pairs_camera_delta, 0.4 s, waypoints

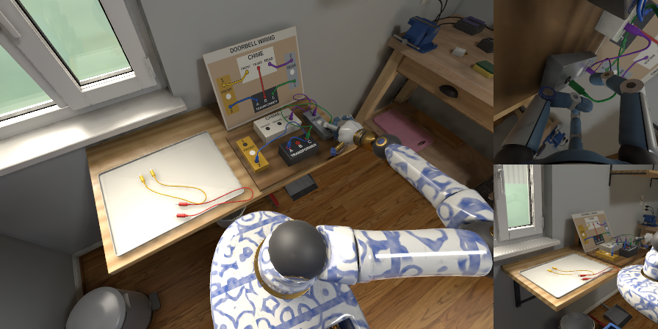R 328 -151 855, -34 -40 85, -17 -87 -47, 39, tips 0 17 115, 28 16 143, -28 16 143. Base. Camera 1540, 0 -55 -84

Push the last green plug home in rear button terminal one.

position x=+4 y=+3 z=-13 rotation rx=-9.9 ry=+3.2 rz=-2.1 grip=-9 thumb thumb_x=+0 thumb_y=-42 thumb_z=+18 index index_x=-10 index_y=-6 index_z=-11 middle middle_x=+10 middle_y=-5 middle_z=-11 | base forward=+0 left=+0 turn_left=+0.0
